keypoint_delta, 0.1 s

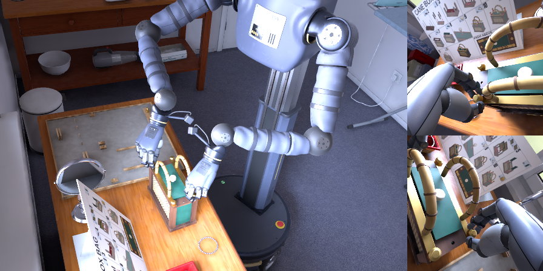R -80 1054 1026, 0 100 0, -43 0 -90, 11, tips 15 34 124, 24 60 126, 7 59 126, -10 41 64, -21 39 58. L 67 1055 894, 1 100 0, 58 0 81, 11, tips 15 -33 124, 24 -58 125, 7 -60 125, -10 -40 64, -21 -39 58. Base. Camera 1202, 6 67 74, 100 -9 0

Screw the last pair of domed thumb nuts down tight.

R501500500500500486500500512t501510497i499494498m499494497r500500497l501501497 L502499499498500485500500515t500494499i499504499m500502499r500500497l501500497 B500500500
